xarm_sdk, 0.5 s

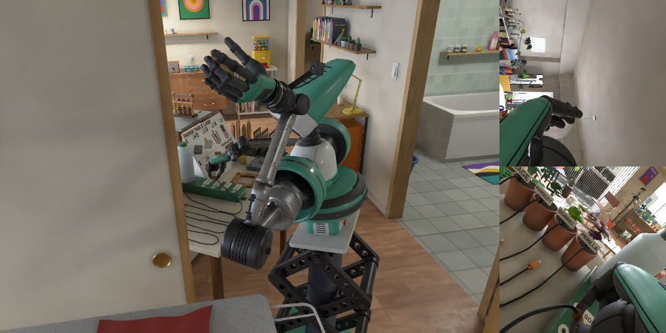R 574 -248 113, 21 4 -98, 94 27 22, 1, tips 15 36 123, 16 60 125, 7 45 62, -10 43 56, -22 42 51. L 107 465 801, 66 25 71, 24 -96 11, 96, tips 15 12 123, 21 -106 124, 4 -106 125, -13 -107 122, -28 -104 102. Base. Camera -237 1106 891, 38 -82 -42, -91 -41 -3
right.set_servo_cartesian([574.4, -248.2, 112.6, 167.5, 1.1, 105.8])
right.set_gripper_position(11)
right.move_thumb(14.8, 36.4, 123.5)
right.move_index(16.0, 60.2, 124.9)
right.move_middle(6.6, 45.1, 62.3)
right.move_ring(-9.9, 43.0, 55.8)
right.move_little(-21.8, 42.1, 51.0)
left.set_servo_cartesian([107.3, 464.8, 800.8, 8.9, -44.4, -172.2])
left.set_gripper_position(850)
left.move_thumb(15.1, 12.0, 123.1)
left.move_index(21.1, -105.6, 124.2)
left.move_middle(4.0, -106.2, 125.3)
left.move_ring(-12.5, -106.9, 121.5)
left.move_little(-28.1, -104.4, 102.2)
base.move(0.0, 0.0, 0.0)

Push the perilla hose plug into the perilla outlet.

right.set_servo_cartesian([554.1, -263.6, 112.0, 172.7, -16.5, 93.8])
right.set_gripper_position(0)
right.move_thumb(16.6, 48.8, 119.4)
right.move_index(17.8, 47.9, 120.8)
right.move_middle(6.6, 44.6, 62.7)
right.move_ring(-10.0, 43.3, 55.6)
right.move_little(-21.3, 41.6, 51.0)
left.set_servo_cartesian([107.2, 464.7, 800.9, 8.9, -44.5, -172.2])
left.move_thumb(15.0, 11.9, 123.1)
base.move(0.0, 0.2, 0.0)
